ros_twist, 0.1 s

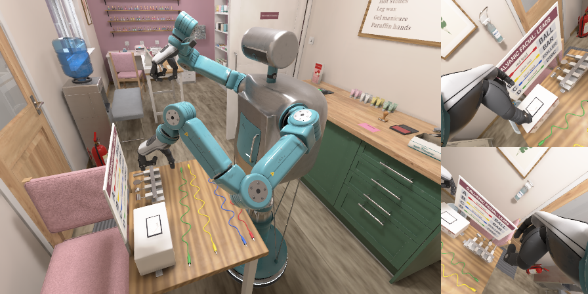R 437 -139 1385, 0 0 -100, 100 0 0, 9, tips 18 30 107, 18 64 108, 6 43 74. L 527 156 1201, -7 -10 -99, -97 25 5, 54, tips 15 0 125, 16 -94 125, 6 -44 74. Base. Camera 518 741 1640, -28 -79 -55, -94 33 0

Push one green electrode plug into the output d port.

right_twist: {linear: {x: 0.000, y: 0.000, z: 0.000}, angular: {x: 0.00, y: 0.00, z: 0.00}}
right_gripper: {position: 0.009}
right_thumb: {thumb_x: 0.000, thumb_y: 0.000, thumb_z: 0.000}
right_index: {index_x: 0.000, index_y: 0.000, index_z: 0.000}
right_middle: {middle_x: 0.000, middle_y: 0.000, middle_z: 0.000}
left_twist: {linear: {x: -0.017, y: 0.027, z: -0.231}, angular: {x: -0.11, y: -0.04, z: 0.02}}
left_gripper: {position: 0.055}
left_thumb: {thumb_x: 0.000, thumb_y: 0.000, thumb_z: 0.000}
left_index: {index_x: 0.000, index_y: 0.000, index_z: 0.000}
left_middle: {middle_x: 0.000, middle_y: 0.000, middle_z: 0.000}
cmd_vel: {linear: {x: 0.000, y: 0.000}, angular: {z: 0.00}}
